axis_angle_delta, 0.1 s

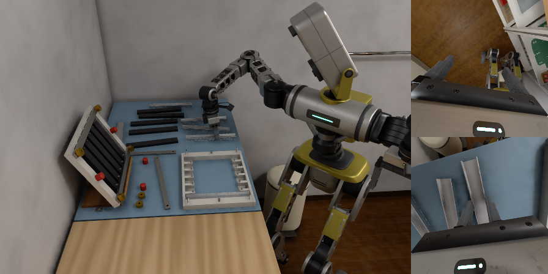R 128 -448 19, -14 14 -98, 70 72 0, 29. L 300 300 222, 0 0 -100, -7 -100 0, 110. Base. Camera 1129 361 818, -64 -56 -53, -66 75 0

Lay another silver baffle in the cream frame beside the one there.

right position: 0.5 0.5 3.2; rotation: -0.92 -0.33 -0.20 0.1; gripper: 0.0
left position: 0.0 0.0 0.0
